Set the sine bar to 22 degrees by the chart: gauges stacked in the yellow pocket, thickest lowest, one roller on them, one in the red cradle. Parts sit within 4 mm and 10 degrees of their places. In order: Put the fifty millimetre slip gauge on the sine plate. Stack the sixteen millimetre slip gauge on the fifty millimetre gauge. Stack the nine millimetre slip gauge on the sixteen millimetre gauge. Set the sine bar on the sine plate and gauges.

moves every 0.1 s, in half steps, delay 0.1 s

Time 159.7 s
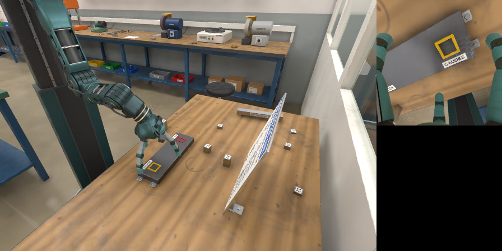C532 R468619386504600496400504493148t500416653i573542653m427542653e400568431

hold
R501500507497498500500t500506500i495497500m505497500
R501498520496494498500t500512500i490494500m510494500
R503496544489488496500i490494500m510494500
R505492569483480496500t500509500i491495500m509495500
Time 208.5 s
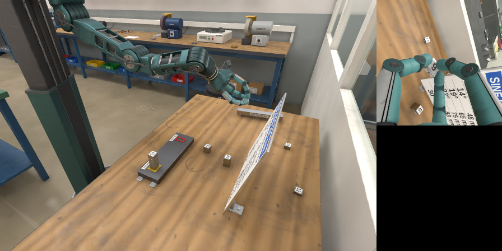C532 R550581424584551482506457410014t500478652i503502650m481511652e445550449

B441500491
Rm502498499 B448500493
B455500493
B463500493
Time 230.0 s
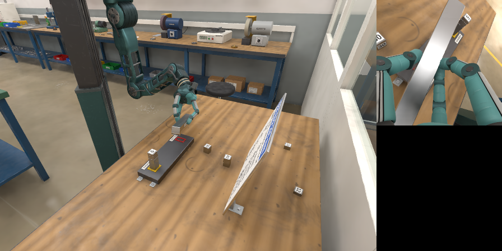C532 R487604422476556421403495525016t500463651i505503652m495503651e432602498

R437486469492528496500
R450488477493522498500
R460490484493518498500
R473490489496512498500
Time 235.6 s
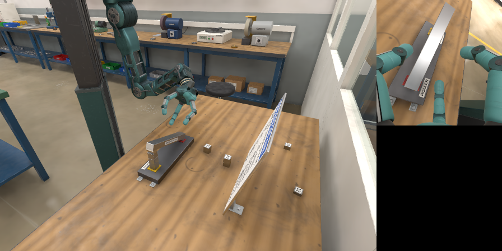C532 R485599420459550424412500547079t500447652i539523652m461523653e439601495

R511480519t500505500
Rt500505500
R501496502
hold
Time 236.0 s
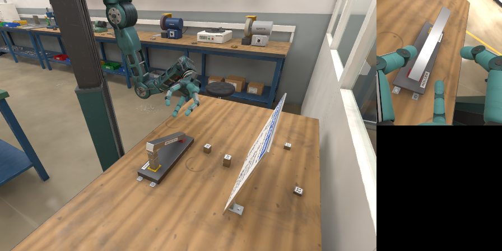C532 R487594425459550424412500547075t500454652i539523652m461523653e443600495

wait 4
R502502499
hold
hold
hold
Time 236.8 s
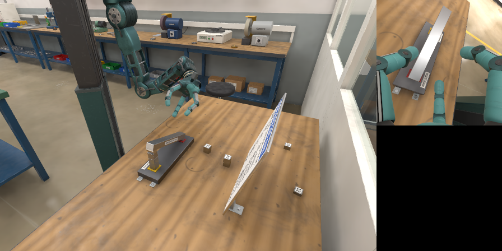C532 R488594425459550424412500548074t500455652i539523652m461523653e443600495

hold
hold
hold
hold
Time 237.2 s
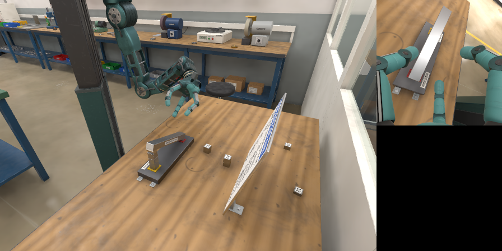C532 R488594425459550424412500548074t500455652i539523652m461523653e443600495

hold
hold
hold
hold
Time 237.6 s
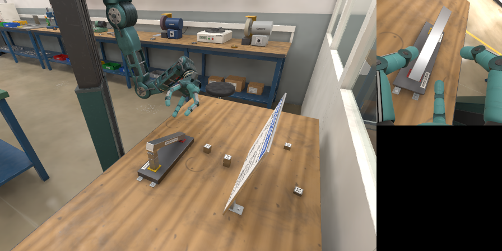C532 R488594425459550424412500548074t500455652i539523652m461523653e443600495

done
